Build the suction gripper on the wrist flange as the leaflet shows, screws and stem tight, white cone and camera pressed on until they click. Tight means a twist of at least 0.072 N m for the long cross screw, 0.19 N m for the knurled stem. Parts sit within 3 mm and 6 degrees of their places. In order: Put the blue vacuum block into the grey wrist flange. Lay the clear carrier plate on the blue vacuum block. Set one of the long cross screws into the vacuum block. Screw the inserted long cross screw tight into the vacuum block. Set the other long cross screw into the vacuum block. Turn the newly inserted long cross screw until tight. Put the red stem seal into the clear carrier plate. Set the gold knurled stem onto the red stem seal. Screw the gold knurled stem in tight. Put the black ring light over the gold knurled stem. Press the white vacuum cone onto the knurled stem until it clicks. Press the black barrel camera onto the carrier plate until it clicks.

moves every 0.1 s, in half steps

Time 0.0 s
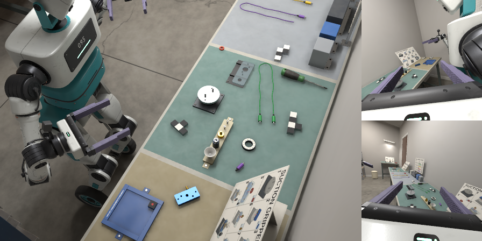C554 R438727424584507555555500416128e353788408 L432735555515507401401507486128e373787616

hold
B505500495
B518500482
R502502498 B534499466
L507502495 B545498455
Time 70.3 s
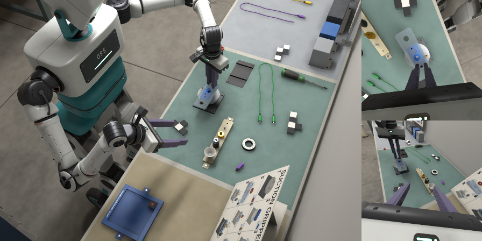C554 R483765431566563541552500415080e391780399 L514790505500600500424500565016e498732578

L500500500500392500500
L500500500500394500500e499498504
L500500498498394500500
L500500500500392500500
L500500500500392500500
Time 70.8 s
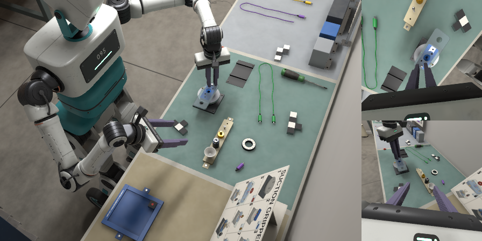C554 R483765431566563541552500415080e391780399 L514790505500600500406500467016e498732578

L500500500500392500500
L500500500500392500500e499498504
L500500500500392500500
L500500500500392500500
L500500500500392500500
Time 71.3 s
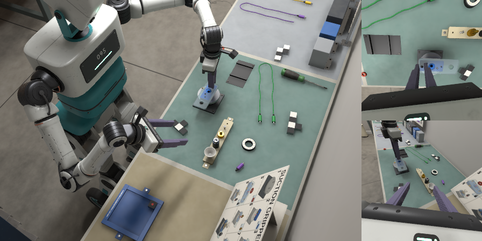C554 R483765431566563541552500415080e391780399 L515790505500600500481500402016e498732578

L500500500500394500500
L498500500500394500500
L498500500500392500500e500498502
L500500500500392500500
L502500500500392500500
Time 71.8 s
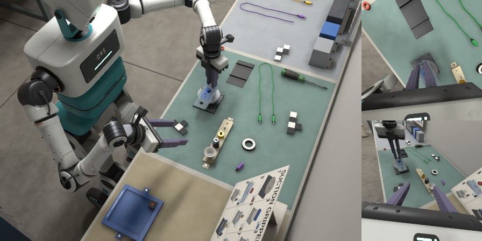C554 R483765431566563541552500415080e391780399 L514790505500600500575500434016e498733578

L500502500500392500500
L500500500500400500500
L500500500500438500500
L500500500
hold
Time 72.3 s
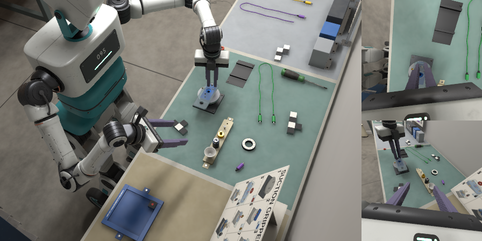C554 R483765431566563541552500415080e391780399 L514790505500600500599500487016e498734578

hold
L500500500500500500484
hold
hold
hold
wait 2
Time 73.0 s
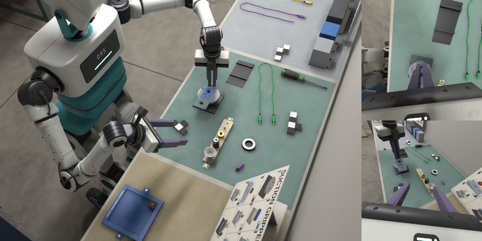C554 R483765431566563541552500415080e391780399 L514790505500600500599500487008e498734578

L500500500500526500500
L500500500500570500500e500494502
L500500500500598500500
L500500500500606500500
L500500500500608500500
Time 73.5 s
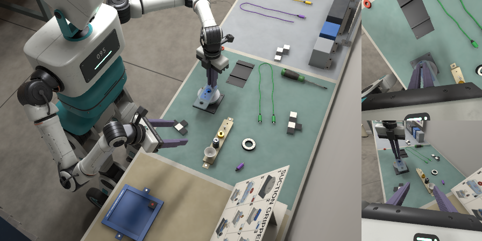C554 R483765431566563541552500415080e391780399 L515790505500600500562500421008e498733578

L498500500500608500500
L498500500500606500500
L498500500500608500500
L498500502500608500500e500494502
L498500502500608498500
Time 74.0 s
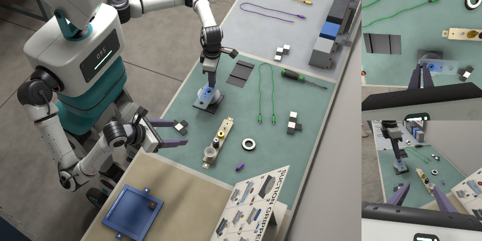C554 R483765431566563541552500415080e391780399 L515790505500600499464499407008e498732578

L498500502500608498500
L498500502502608500500
L500500502502608500500
L500500502502608500500
L500500502502608500500
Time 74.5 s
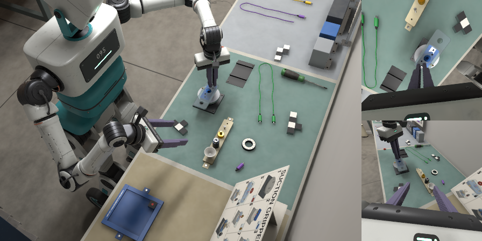C554 R483765431566563541552500415080e390780399 L514790505500600499401500485008e498732578

L500500502502608500500
L500500502500606500500
L500500502500606500500e499494504
L500500502500608500500
L500500502500608498500
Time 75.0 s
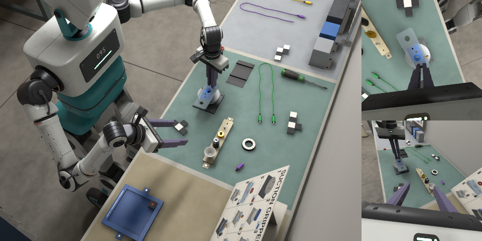C554 R483765431566563541552500415080e390780399 L514790505500600499437500577008e498731578

L500500502500608498500
L500500502502608500500
L500500502502608500500
L500500502502608500500
L500500502500608500500
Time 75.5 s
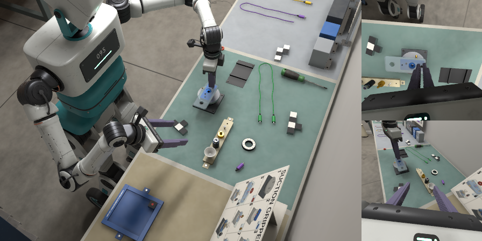C554 R483765431566563541552500415080e390780399 L514790505500600500535500594008e498732578

L500500502500608500500
L500500500500608498500e502492500
Re507504497 L500500500502608498500
L500500500502584500500
L500500498500540500500
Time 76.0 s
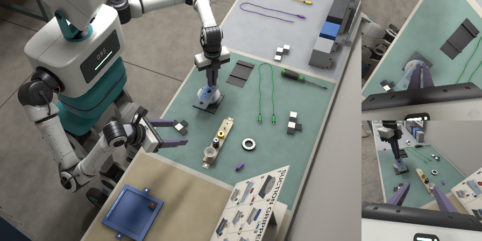C554 R483765431566563541552500415080e391780398 L514790505500600500595500532008e498730578

hold
hold
L500500498498500500540
L500500498498500500540
L500500498500500500540
L500500498500500500540
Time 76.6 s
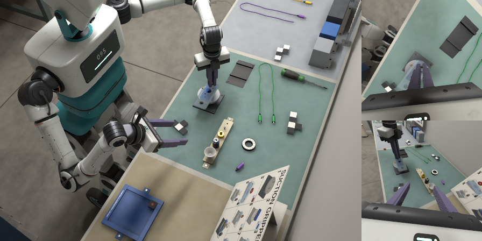C554 R483765431566563541552500415080e391781399 L514790505500600500595500531008e498730578

L500500498500500500540
L500500502500500500523
hold
hold
hold
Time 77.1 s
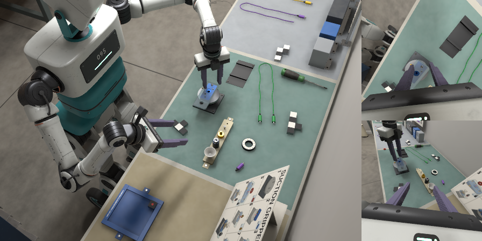C554 R483765431566563541552500415080e391781398 L514790505500600500595500531052e498730578

hold
L500500500500492500500
L500498500500454500500
L500498500500414500500
L500498500500396500500
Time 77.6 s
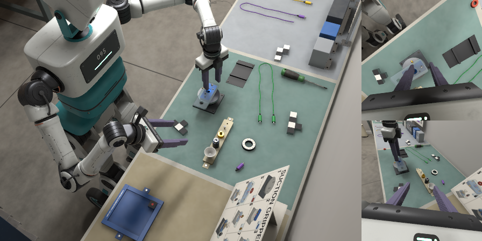C554 R483765431566563541552500415080e391781398 L514789505500600500572500569052e498730578

L500496500500392500500
L500496500498392500500
L500498500498392500500
L500498500500392502500
L500498500500392502500
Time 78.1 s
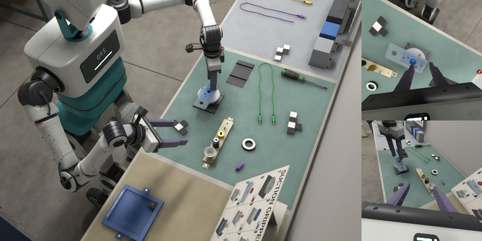C554 R483765431566563541552500415080e391781398 L514789505500600500476500597052e498731578

L500498500500392500500
L500496500500400500500
L500492498500440500500
L500486498500480500500
L500476498500496500500
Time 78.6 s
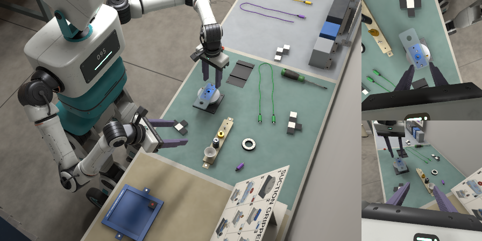C554 R483765431566563541552500415080e391781398 L514786505500600500426500567052e499731578

L501468492500496500500
L506472479500490500500
L509484463500484500500
L512500447500476500500
L514512435500470500500e513494439
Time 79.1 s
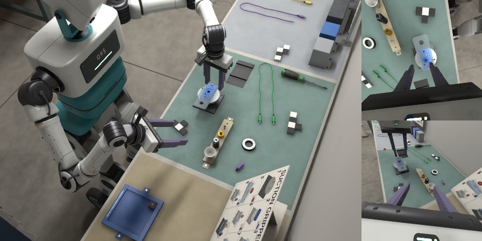C554 R483765431566563541552500415080e391781399 L517782495499600500416499555052e501729569

L515516430500466500500
L517516428498464498500
L517518428498466498500
L515520428500466498500
L515520428500466498500
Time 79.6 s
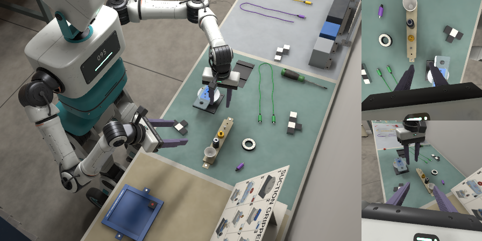C554 R483765431566563541552500415080e392781398 L521787475500600501403499524052e503729549

L515518430498466498500
L516518436498470500500
L514518446498474500500
L510516459498482498500
L507514475498490498500
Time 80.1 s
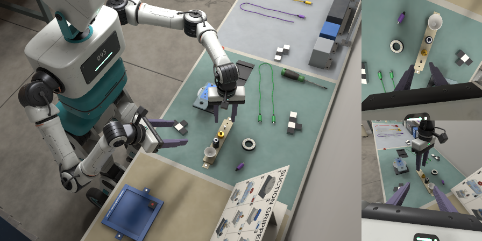C554 R483765431566563541552500415080e392781398 L525792460500600501400500500052e500730531

L504510489498494498500
L501506496
hold
hold
hold
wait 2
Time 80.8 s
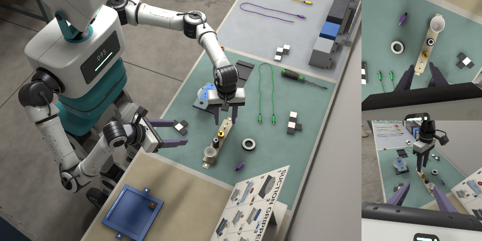C554 R483765431566563541552500415080e392781398 L525793459500600500400500498052e499731530

L500506500500500500470
L500514500
L500522500
L500526500
L500526500
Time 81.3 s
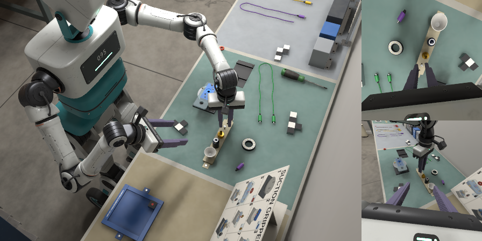C554 R483765431566563541552500415080e392781398 L525798459500600500400500498022e499733530

L500522500
L500514500
L500508500
hold
hold
hold
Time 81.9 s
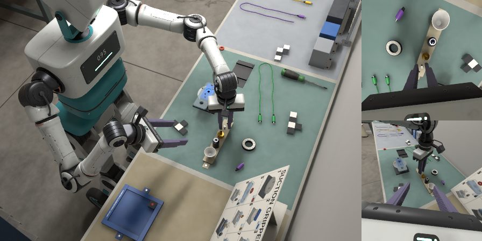C554 R483765431566563541552500415080e392781398 L525801459500600500400500498022e499734530

L500500500500500502478
hold
L500500500
hold
hold
hold
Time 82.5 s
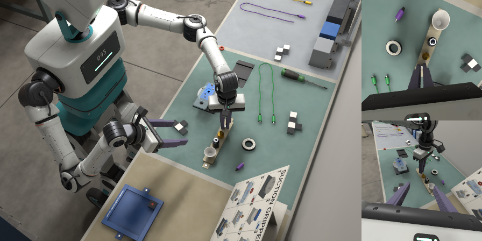C554 R483765431566563541552500415080e392781398 L525801459500600500400500498008e499735530

L500496500
L500490500
L500478500
L500464500
L500454502
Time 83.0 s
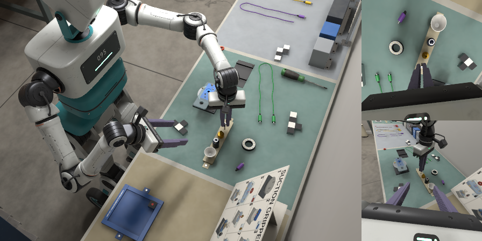C554 R483765431566563541552500415080e392781398 L525794459500600500400500498008e499732530

L499448504500496500500
L497450508500488500500
L492458513502480500500
L489466518502474500500
L488472522500468500500
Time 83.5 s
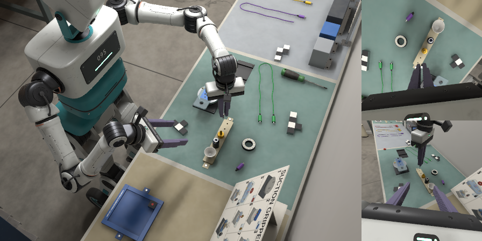C554 R483765431566563541552500415080e392781398 L523782463500600500402500481008e500726533

L485478526500464500500
L484482530500462500500
L482484529500462502500
L482486529500464502500
L482488531502464500500
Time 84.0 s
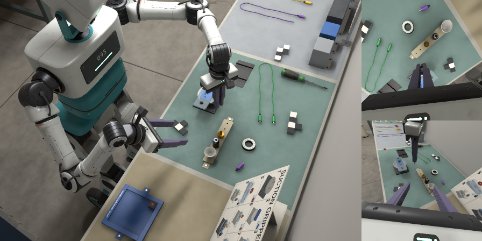C554 R483765431566563541552500415080e392781398 L518778471500600500415500447008e502725542

L482490531502464500500
L480494531500464500500
L480496533500464502500
L482498533500462502500e501494537
L482500531500462500500e500480535
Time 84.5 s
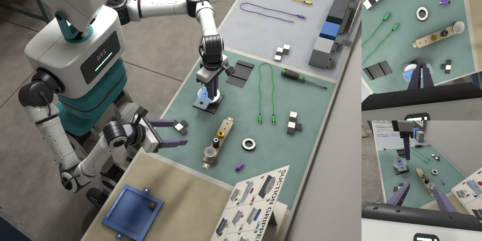C554 R483765431566563541552500415080e392781398 L513776480500600500440500420008e503725552

L480500531500464500500
L480502533500464502500
L482506533502464502500
L484510530502468500500
L486512522500474500500
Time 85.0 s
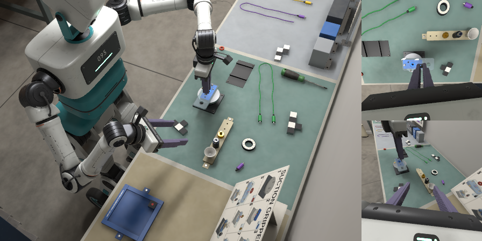C554 R483765431566563541552500415080e392781398 L508778488501600500469500405008e502724561

L491512517500480502500
L494510509502488502500
L497508504
hold
hold
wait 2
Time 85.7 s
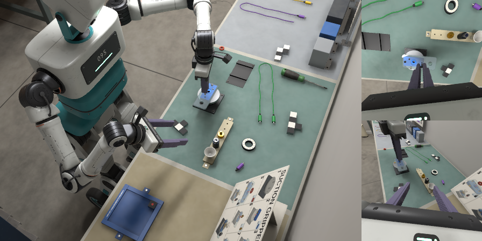C554 R483765431566563541552500415080e392781398 L507780490500600501476500403008e502725564

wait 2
L500502500
L500502500498500498500
L500504500
L500506500
L500508500
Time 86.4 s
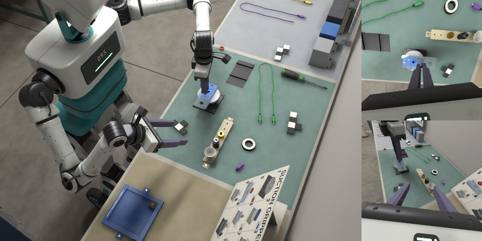C554 R483765431566563541552500415080e392781398 L507781490501600500476500403008e502725564

L500510500
L500510500
L500510500
L500510500
L500508500
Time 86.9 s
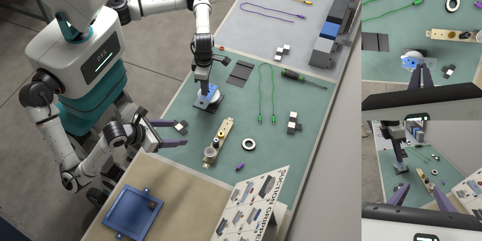C554 R483765431566563541552500415080e392781398 L507784490501600500476500403008e502727564

L500506500
L500504500
hold
hold
L500504500
L500508500
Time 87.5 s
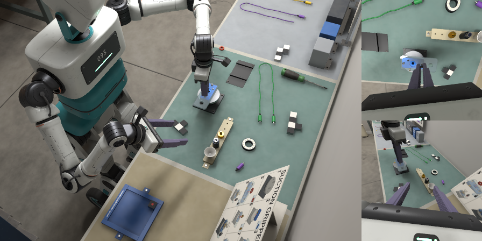C554 R483765431566563541552500415080e392781398 L507785490501600500476500403008e502727564

L500512500
L500516500
L500518500
L500516500
L500510500
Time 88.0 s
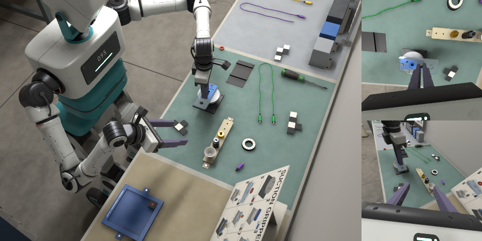C554 R483765431566563541552500415080e392781398 L507789490501600500476500403008e502729565

L500506502500508500500
L500506502500544500500
L500506502502582500500
L500506502502598500500
L500506502502602500500
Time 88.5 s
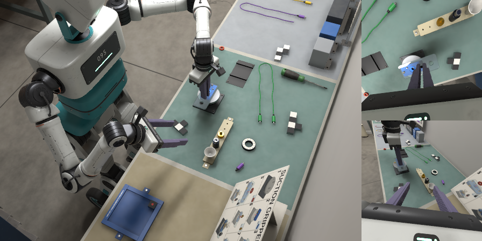C554 R483765431566563541552500415080e392781398 L507789490501600500431500428008e502730565

L500506502502602500500e500496500
L500506502502602500500
L500506502502602500500
L500506502502602500500
L500506502502604500500
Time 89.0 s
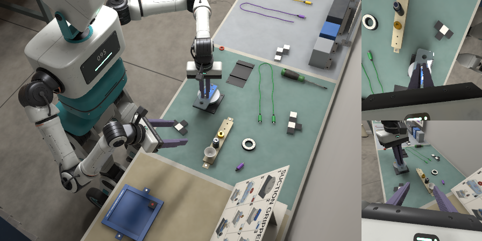C554 R483765431566563541552500415080e392781398 L507789490501600499401501517008e502729565

L500506502502604500500
L500506502502602500500
L500506502502602500500
L500506502502602500500
L500506502502602500500e500496498
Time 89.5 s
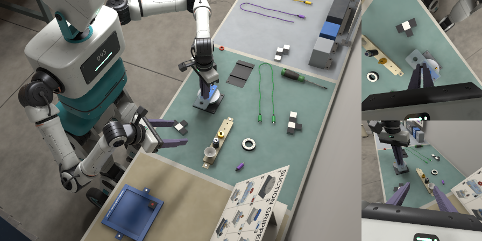C554 R483765431566563541552500415080e392781398 L507789490500600499459501591008e502730565

L500506500502602500500
L500506500502604500500
L500506500502604498500
L500506500500602498500
L500506500500602500500
